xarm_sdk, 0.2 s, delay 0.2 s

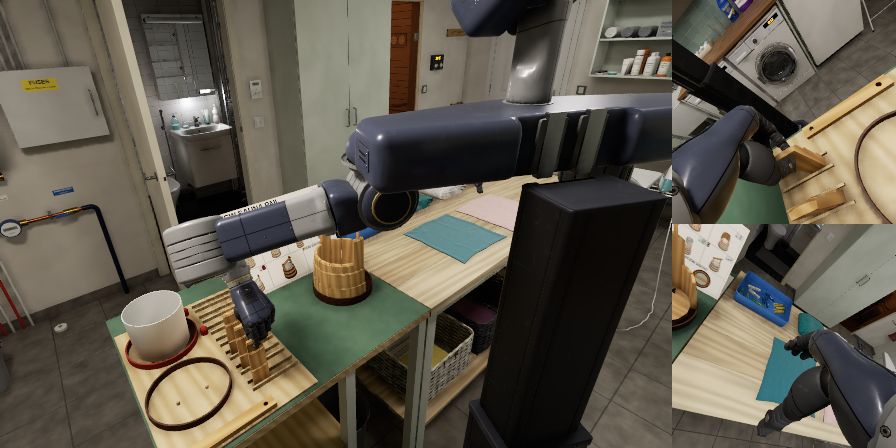R 500 -199 1233, 0 0 -100, 95 30 0, 96, tips 15 -12 123, 21 106 124, 4 106 125, -13 107 122, -28 104 102. L 215 472 1017, 0 0 -100, 89 46 0, 0, tips 15 -36 124, 16 -58 125, 7 -44 67, -10 -40 60, -21 -39 54. Base. Camera -469 395 1645, 88 -17 -45, -21 -98 -4
right.set_servo_cartesian([499.9, -198.9, 1232.6, -179.9, 0.2, 107.4])
right.set_gripper_position(850)
right.move_thumb(15.0, -12.0, 123.1)
right.move_index(21.1, 105.7, 124.2)
right.move_middle(4.0, 106.3, 125.3)
right.move_ring(-12.5, 106.7, 121.6)
right.move_little(-28.1, 104.4, 102.2)
left.set_servo_cartesian([215.5, 472.4, 1017.5, 179.9, -0.2, 117.1])
left.set_gripper_position(2)
left.move_thumb(14.8, -35.8, 124.2)
left.move_index(15.8, -58.4, 125.2)
left.move_middle(6.9, -43.8, 67.0)
left.move_ring(-9.9, -39.6, 59.6)
left.move_little(-21.1, -39.3, 53.9)
base.move(0.0, 0.0, 0.0)

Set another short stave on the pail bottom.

right.set_servo_cartesian([499.8, -198.9, 1232.6, -179.9, 0.3, 107.4])
right.move_thumb(14.9, -12.0, 123.1)
left.set_servo_cartesian([217.8, 471.0, 1088.3, 180.0, 0.2, 117.6])
left.set_gripper_position(0)
left.move_thumb(15.2, -44.2, 121.4)
left.move_index(16.8, -50.7, 122.2)
left.move_middle(6.9, -43.8, 63.4)
left.move_ring(-9.9, -40.7, 57.5)
left.move_little(-21.2, -40.5, 51.4)
